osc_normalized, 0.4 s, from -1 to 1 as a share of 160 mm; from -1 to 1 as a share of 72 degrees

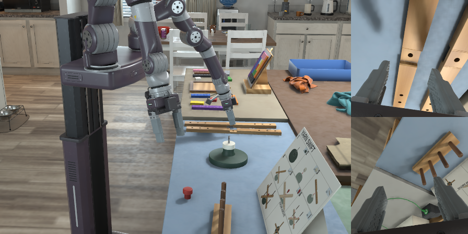R 387 -378 312, 28 -16 -95, 50 87 0, 72. L 422 469 68, 30 7 -95, -23 97 0, 60. Base. Camera 784 -1507 808, -30 89 -34, 95 32 0

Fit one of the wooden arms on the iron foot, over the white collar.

[0.000, 0.000, 0.000, 0.000, 0.000, 0.000, -0.53, 0.126, 0.031, -0.151, 0.000, 0.000, 0.000, -0.28, 0.000, 0.000, 0.000]
